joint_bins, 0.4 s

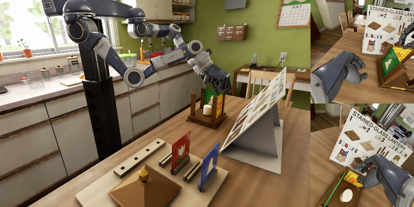R joints -20 49 -20 60 -9 -73 49, 637 63 162, 9 13 -99, 99 -15 7, 15, tips 16 30 124, 24 60 124, 9 61 125, -10 40 62, -20 35 60. L joints 63 82 -129 84 40 5 100, 551 245 98, 15 -66 -73, -98 -22 1, 16, tips 15 -31 124, 21 -62 126, 4 -62 125, -12 -63 122, -28 -65 109. Torso joints 699. Base. Camera 751 -760 439, -47 80 -39, 87 49 -5

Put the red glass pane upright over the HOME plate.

154 114 136 171 138 106 98 63 128 129 128 128 128 128 126 128 128 128 128 129 127 129 128 128 128 128 128 128 128 128 42 128 128 128 128 128 128 128 128 128 128 128 128 128 128 128 128 128 128 128
